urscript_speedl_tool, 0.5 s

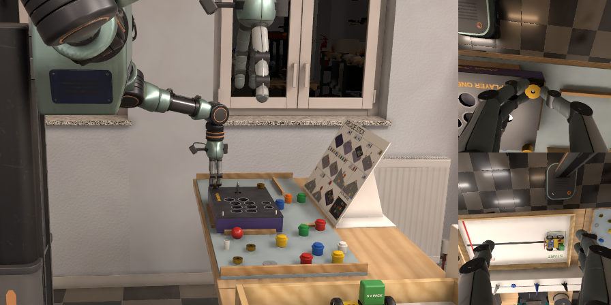R 40 115 924, 0 100 0, -12 0 99, 126, tips 0 -75 146, 12 74 147, -12 74 147. L -36 570 1945, 0 100 0, -16 0 99, 14, tips 0 16 145, 12 -16 146, -12 -15 146. Base. Camera 649, 1 23 97, 100 -2 0

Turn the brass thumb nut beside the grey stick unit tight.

speedl(in_tool([0.000, 0.000, 0.000, 0.00, 0.00, 0.00]), a=5) # right
rq_move(0) # right
set_thumb([0.000, 0.000, 0.000]) # right
set_index([0.000, 0.000, 0.000]) # right
set_middle([0.000, 0.000, 0.000]) # right
speedl(in_tool([-0.004, -0.001, 0.000, 0.00, 0.00, 1.87]), a=5) # left
rq_move(255) # left
set_thumb([0.000, 0.004, 0.002]) # left
set_index([0.000, -0.005, 0.001]) # left
set_middle([0.000, -0.002, 0.001]) # left
set_base([0.000, 0.000, 0.000])
